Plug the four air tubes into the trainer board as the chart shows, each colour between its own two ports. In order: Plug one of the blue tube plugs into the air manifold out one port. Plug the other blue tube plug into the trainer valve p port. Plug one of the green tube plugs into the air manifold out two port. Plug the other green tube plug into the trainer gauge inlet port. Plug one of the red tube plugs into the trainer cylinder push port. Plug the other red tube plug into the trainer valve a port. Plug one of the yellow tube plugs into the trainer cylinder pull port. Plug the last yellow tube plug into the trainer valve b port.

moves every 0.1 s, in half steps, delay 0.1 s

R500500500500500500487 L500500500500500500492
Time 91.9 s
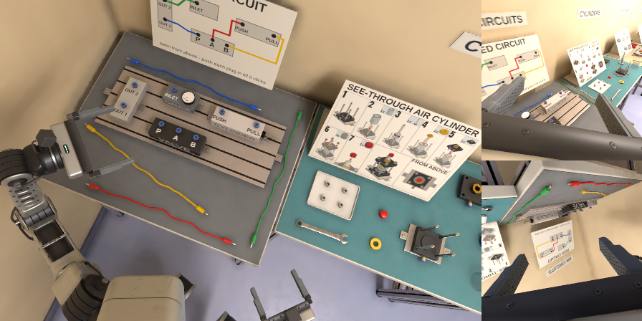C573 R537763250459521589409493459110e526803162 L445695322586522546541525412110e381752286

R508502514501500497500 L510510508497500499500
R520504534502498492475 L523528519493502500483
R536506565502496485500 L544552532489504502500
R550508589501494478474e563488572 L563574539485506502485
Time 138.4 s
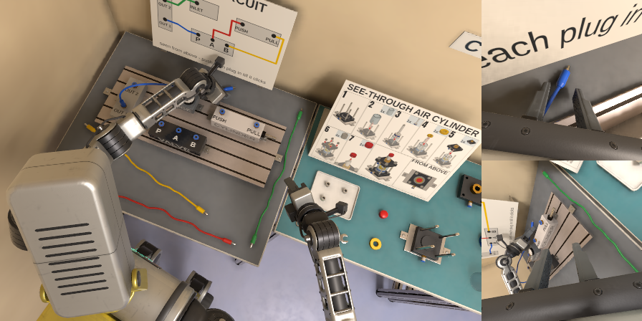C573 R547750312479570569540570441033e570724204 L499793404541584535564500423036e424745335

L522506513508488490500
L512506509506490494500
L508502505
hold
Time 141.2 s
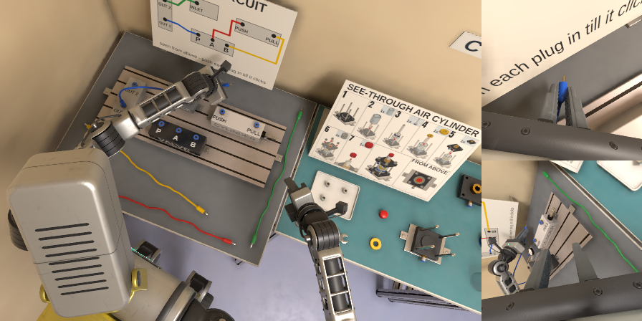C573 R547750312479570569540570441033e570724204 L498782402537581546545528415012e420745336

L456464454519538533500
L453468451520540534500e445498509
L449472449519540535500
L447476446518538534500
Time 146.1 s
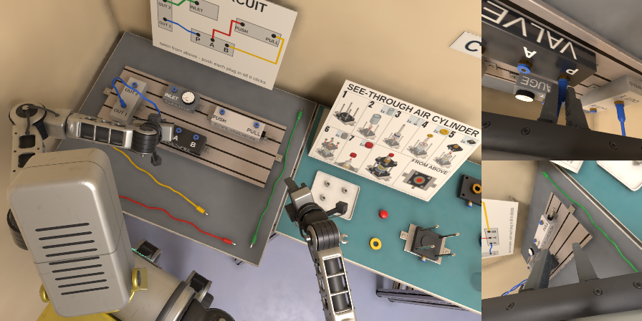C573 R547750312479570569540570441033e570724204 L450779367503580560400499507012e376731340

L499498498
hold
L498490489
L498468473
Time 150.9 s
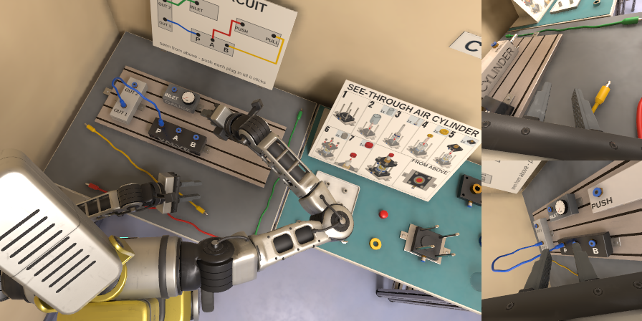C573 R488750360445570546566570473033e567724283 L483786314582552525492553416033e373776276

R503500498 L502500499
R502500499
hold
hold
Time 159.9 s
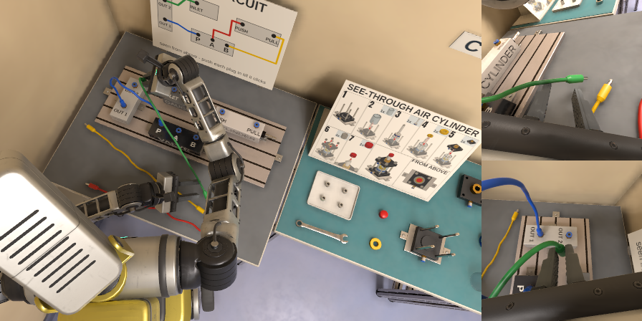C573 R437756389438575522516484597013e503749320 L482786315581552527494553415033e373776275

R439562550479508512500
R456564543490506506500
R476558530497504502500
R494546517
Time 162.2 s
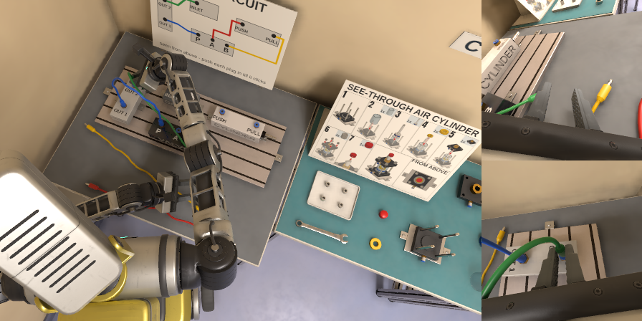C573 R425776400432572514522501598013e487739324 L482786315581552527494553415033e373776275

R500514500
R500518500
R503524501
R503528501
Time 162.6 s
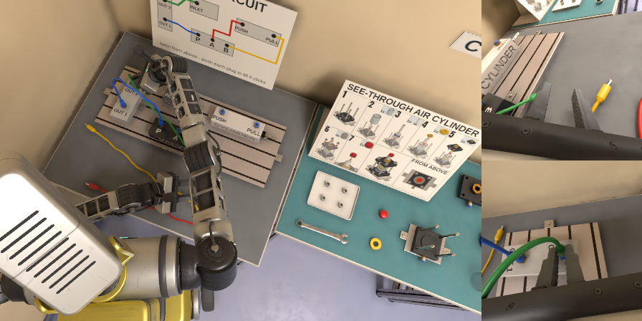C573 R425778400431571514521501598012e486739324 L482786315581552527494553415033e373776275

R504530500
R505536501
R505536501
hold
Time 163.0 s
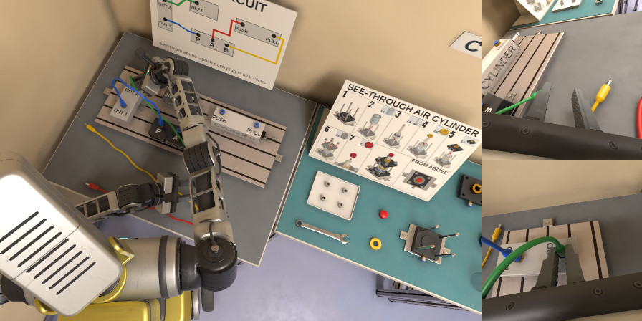C573 R425780400430570515521501598012e486740324 L482786315581552527494553416033e373776275

R503516501497502495500
R503506501
R501500502
R501496502
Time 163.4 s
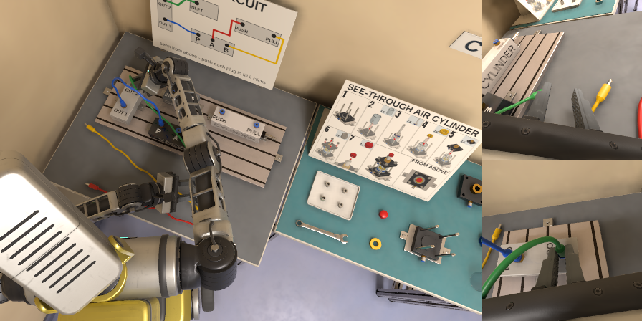C573 R425780400431571514522501598012e486740324 L482786315581552527494553415033e373776275

hold
hold
R501496502502500499521
hold
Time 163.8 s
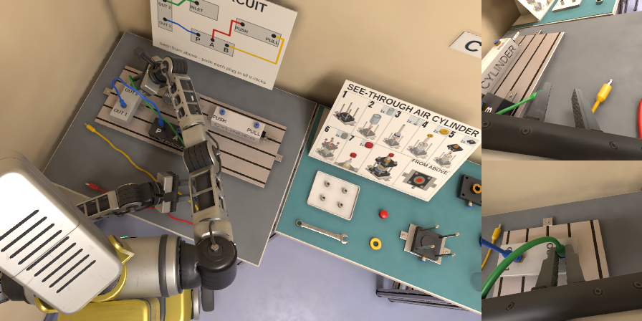C573 R425780400432571514522501598012e486740324 L482786315581552527494553415033e373776275

hold
hold
R503498498
R520480495498500501500
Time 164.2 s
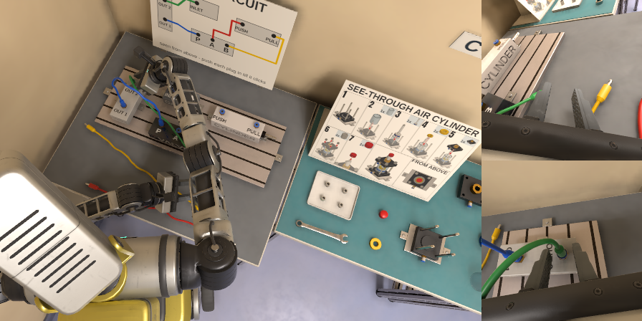C573 R425779400432572515522501598033e486739324 L482786315581552527494553415033e373776275

R540464493500500500500
R541464494511498498500e534532487
R533472497521496497500 L501500502502500499500
R540470493535494493500 L502496511510504497500
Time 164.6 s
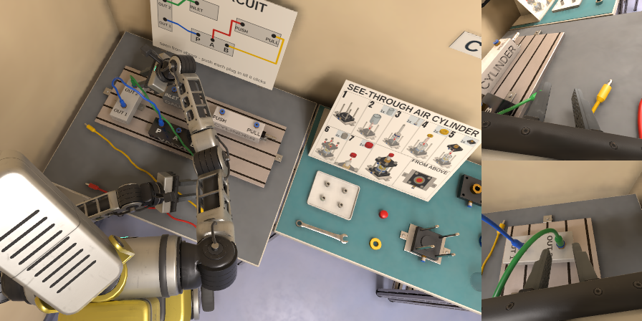C573 R432772399432571518521495598033e492744322 L482786315581552527494553415033e373776275

R553464487548490490500 L502488522520508498500
R565466480551490488500 L502476543526516505500
R570466477552490485500 L502470562530524515500
R578470470551492484500 L503470563520528525500
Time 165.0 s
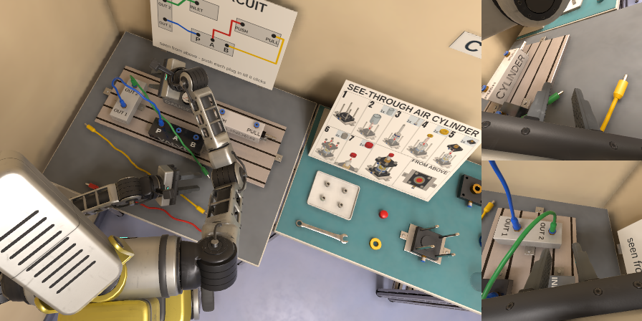C573 R444765396436567538513461591033e505755315 L483782322583549527485565426033e371773281

R584474464551492484500 L501478553507530535500
R590478456552492481500 L499484538497530539500
R594482451551494479500 L496492528491528540500
R600486445549496480500 L497500518487526540500
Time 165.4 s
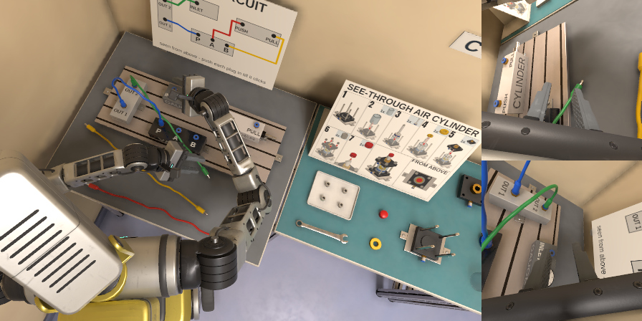C573 R463760387442556559501428569033e524763302 L483778333572568512453560435033e375757302

R605490442548496479500 L496504509482526541500
R608494438545496478500 L497508502479526538500
R608496436543498479500 L496508498479526536500
R603500434540500481500e561472364 L497508495483520526500
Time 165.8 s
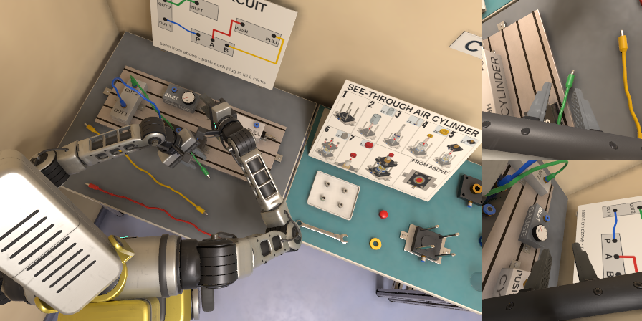C573 R486758374449542575486410540033e545763278 L482779334549586488427534441033e387743313

R598502437537500480500e524488367 L497506495488512519500
R582502449529502483500e498498392 L498504497494506510500
R561504466519502489500e499492424 L500502500498502504500
R535504484510502497500e504490460
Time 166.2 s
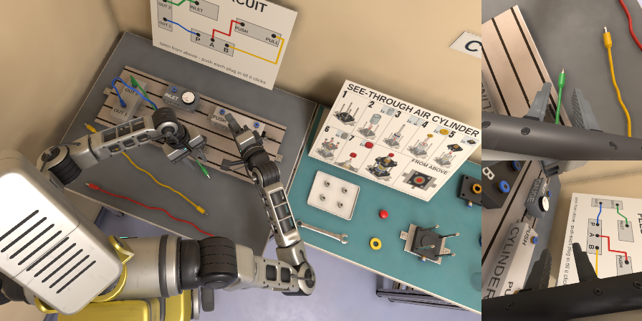C573 R505758361453529584473405517033e552760251 L482780333537590478419520446033e397738315

R516504495
R504502500500502500500
hold
hold
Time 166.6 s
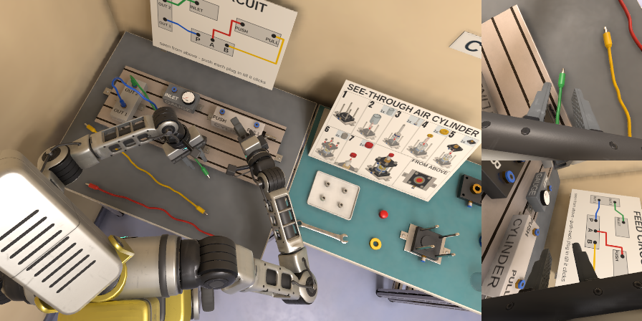C573 R508758360454527585472405515033e553758245 L482780333537590477419520445033e397738315

hold
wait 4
L507522496499498498495
L515544491495496496500
L521556488495496496500
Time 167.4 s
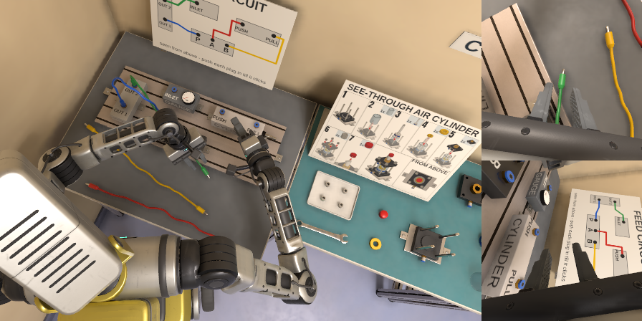C573 R508758360454527585472405515033e553758245 L483783333538590477419520444028e397738314

L522554487498496497500
L519540489499498498500
L509524492
L500510493
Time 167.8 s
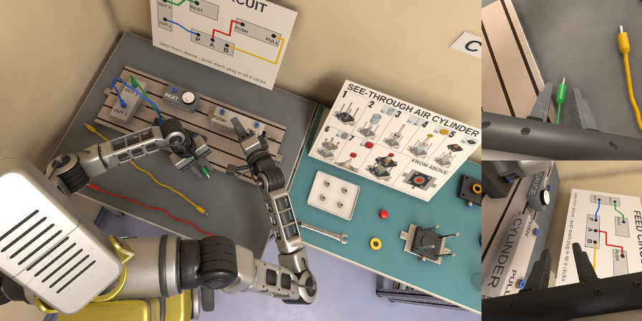C573 R508758360454527585472405515033e553758245 L487793330540588476421520442028e400744311

L493502492
L490500492
L491500493
L496502498
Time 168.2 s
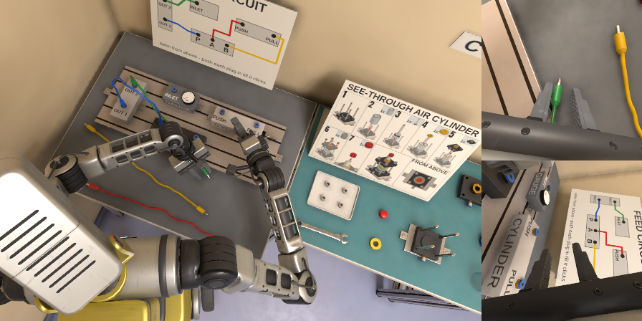C573 R508758360454527585472405515033e553758245 L486794329540588476421520442028e399745311

L498504501
L500504500500500500472
hold
hold
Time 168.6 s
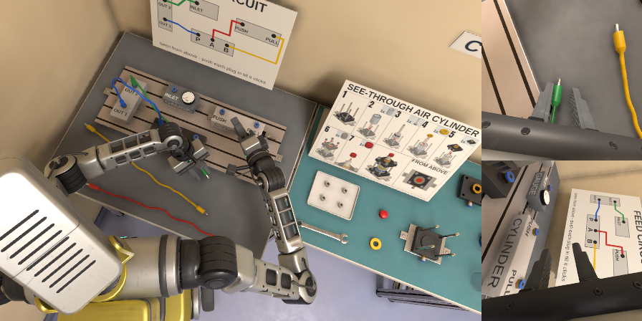C573 R508758360454527585472405515033e553758245 L485795329540588476421520442013e398745311

hold
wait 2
L499478505509500499500
L499454514518500499500
L496428537534500498500e479466519
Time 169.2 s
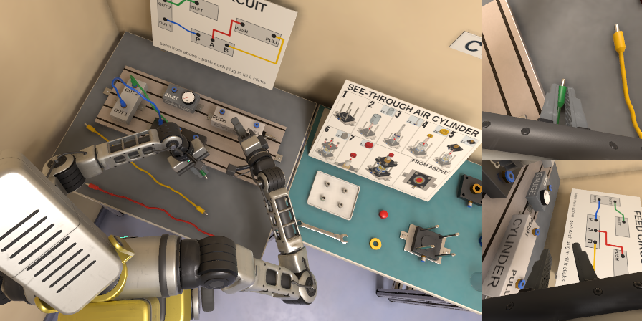C573 R508758360454527585472405515033e553758245 L485791329541589480421523443012e397745311

L490414562548502502500e479452524
L486410583551502504500
L482414599548502506500
L477422609545502508500
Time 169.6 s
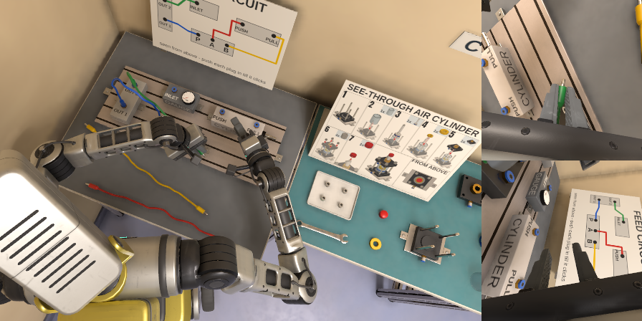C573 R508758360454527585472405515033e553758245 L483773344539592511420539455012e394734316

L471430615542502512500
L466442618540502516500
L460452621539502519500
L452466624539502523500
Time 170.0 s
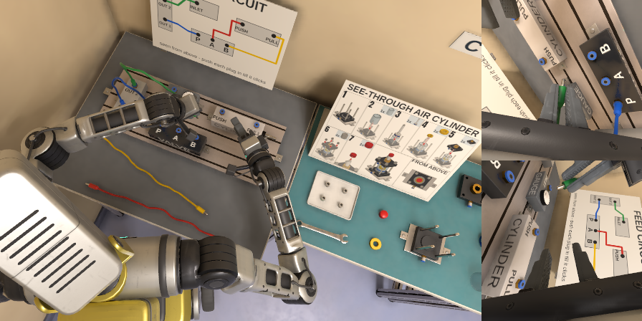C573 R508758360454527585472405515033e553758245 L476759369530588538415542469012e394721320

L446480620541500529500
L442504606538500536500
L443528588534500542500
L450558557530498547500
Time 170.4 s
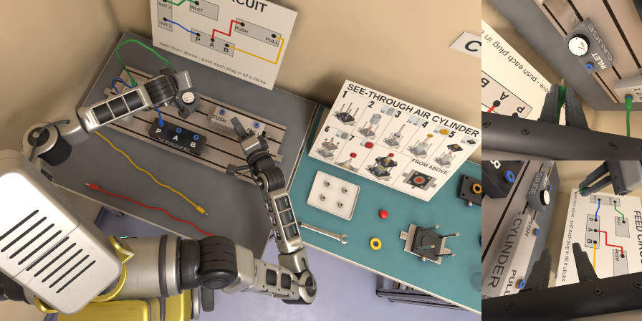C573 R508758360454527585472405515033e553758245 L464757394510578561406528480012e398714320

L464578526525496546500e543542486
L481574500516498535500e534546487
L495558487509498523500e525530487
L498532489
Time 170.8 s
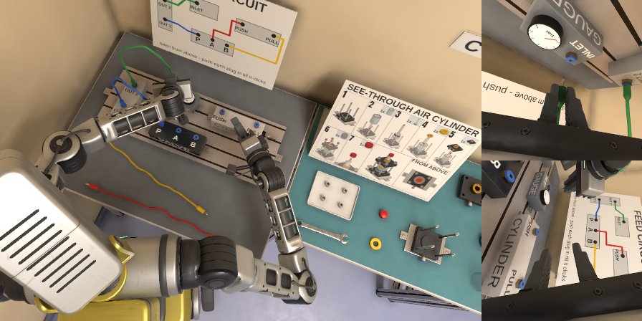C573 R508758360454527585472405515033e553758245 L458770399489568572402504481012e406720318

L501512495
L499504498500500500500
hold
hold
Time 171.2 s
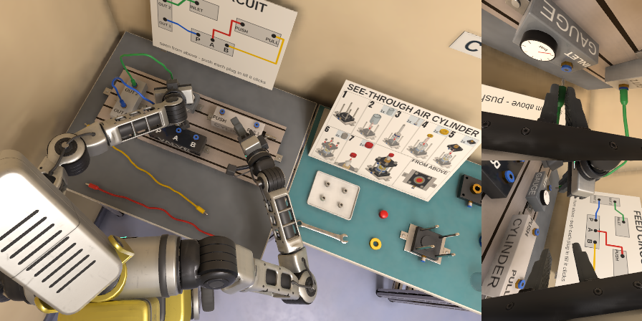C573 R508758360454527585472405515033e553759245 L457774397485566573402500480012e407722317

L502500499
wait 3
L499508498497500499500
L498514497496500500500
L499514498
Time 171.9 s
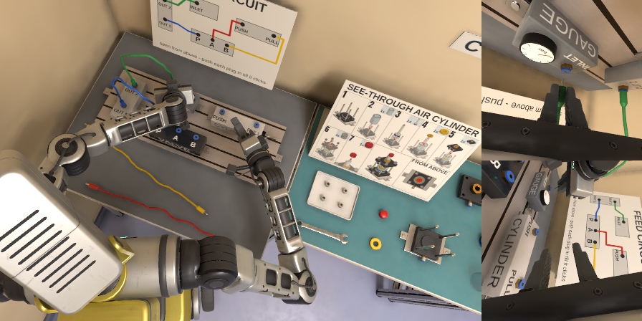C573 R508758360454527585472405515033e553758245 L457775397485567573402500480012e407722317

L500510500
L500510500
L500512500
L500514500
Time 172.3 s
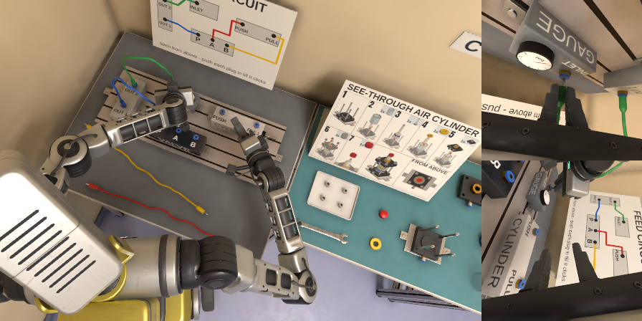C573 R508758360454527585472405515033e553758245 L457777397485568572402499480012e408724317

L500518500
L500524500
L502526499
L501530497
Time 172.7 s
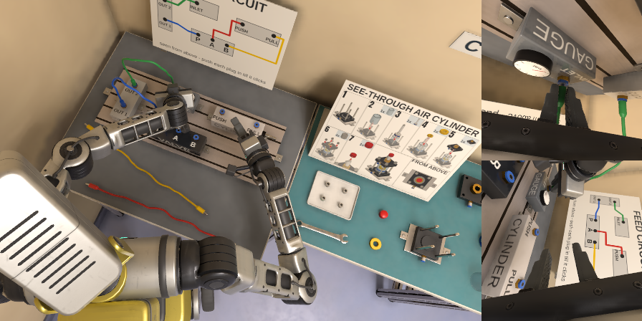C573 R508758360454527585472405515033e553758245 L457780397485567573402499480012e409725316

L501536497
L501530497
hold
L500520500
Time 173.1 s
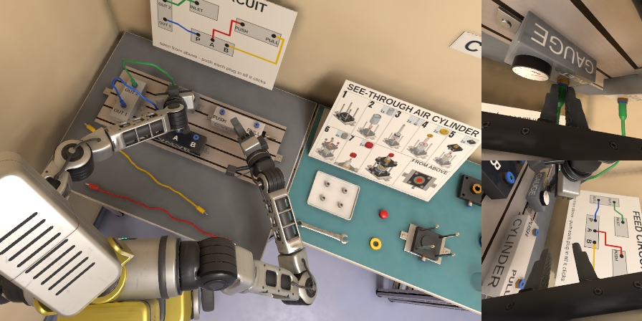C573 R508758359454527585472405515033e553758245 L457781397485565574402499480012e410726316

L500508500
L500502500
L501498502
hold
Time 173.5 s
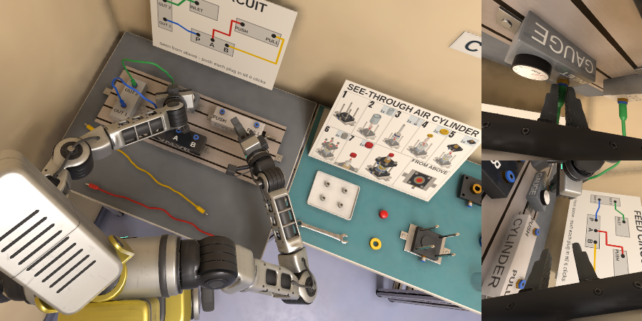C573 R508758360454527585472405515033e553759245 L457781397485567573402499480012e409726316

hold
hold
L500498500500500500521
hold
hold
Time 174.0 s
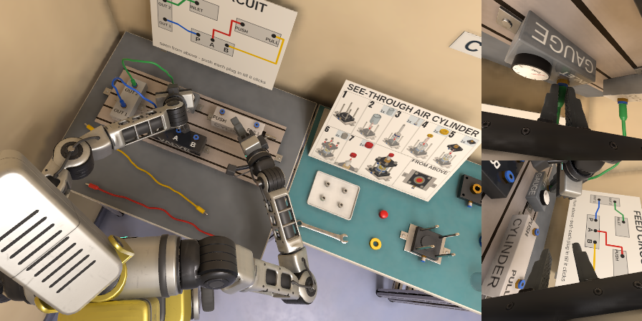C573 R508758360454527585472405515033e553759245 L457781397485568572402499480012e409726316

hold
L503490489
L507472468
R504500491500498496500 L514462452497500499500
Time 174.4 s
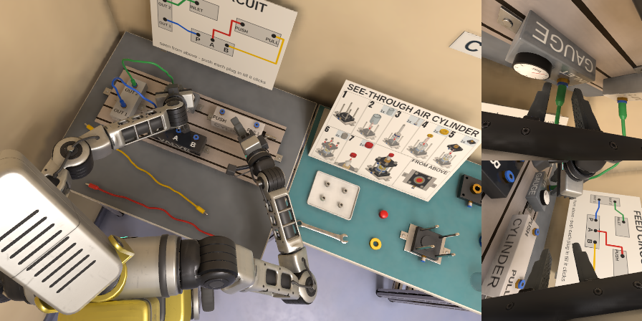C573 R508758360454527585472405515033e553758245 L457780397485568572402499480033e409725316

R511500475499494487500 L519466449495498496500
R523496465496490474500 L527474435488496491500
R538486459495482461500 L532482409476492484500
R551472460496476454500 L530496394467490476500e476508503
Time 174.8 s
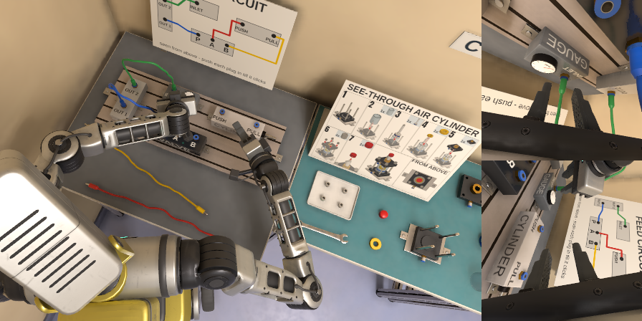C573 R511758355454533583462409515033e556753242 L462772384487571569402502479033e404720318

R557462466496472454500 L522510396462490471500e470524501
R562456470497468455500 L516522409459490471500
R564454467500464456500 L512526423458488469500
R563460460502462460500 L510528434457486467500
